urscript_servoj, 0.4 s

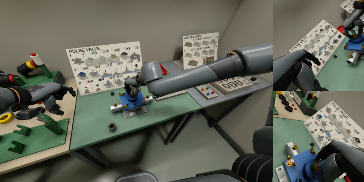R joints 105 70 -109 132 54 -40 68, 513 -40 132, 4 -2 -100, 81 59 2, 23, tips 17 28 123, 25 68 125, 6 69 125, -14 43 56. L joints 69 133 -65 142 -80 32 -159, 418 241 219, 19 -5 -98, -95 24 -19, 46, tips 17 -4 124, 27 -89 125, 6 -44 75, -13 -40 66. Torso joints 627. Base. Head -8 45. Camera 131 -11 534, 70 -10 -71, -14 -99 0
servoj([1.8322, 1.2187, -1.9111, 2.3125, 0.9345, -0.6948, 1.1787]) # right
rq_move(193) # right
set_thumb([0.017, 0.028, 0.123]) # right
set_index([0.025, 0.068, 0.125]) # right
set_middle([0.006, 0.069, 0.125]) # right
set_ring([-0.014, 0.043, 0.056]) # right
servoj([1.2031, 2.3228, -1.1382, 2.4717, -1.3972, 0.5583, -2.7713]) # left
rq_move(132) # left
set_thumb([0.017, -0.004, 0.124]) # left
set_index([0.027, -0.089, 0.125]) # left
set_middle([0.006, -0.044, 0.075]) # left
set_ring([-0.013, -0.040, 0.066]) # left
set_torso([0.627])
set_base([0.000, 0.000, 0.0000])
set_head([-0.1387, 0.7848])

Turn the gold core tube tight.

servoj([1.8416, 0.9793, -1.8212, 2.2952, 0.9802, -1.3356, 2.0622]) # right
rq_move(232) # right
set_thumb([0.018, 0.045, 0.118]) # right
set_index([0.024, 0.059, 0.122]) # right
set_middle([0.006, 0.058, 0.121]) # right
set_ring([-0.013, 0.043, 0.057]) # right
servoj([1.2053, 2.3246, -1.1359, 2.4726, -1.3950, 0.5609, -2.7712]) # left
set_thumb([0.017, -0.003, 0.124]) # left
set_index([0.028, -0.089, 0.125]) # left
set_head([-0.1399, 0.7848])
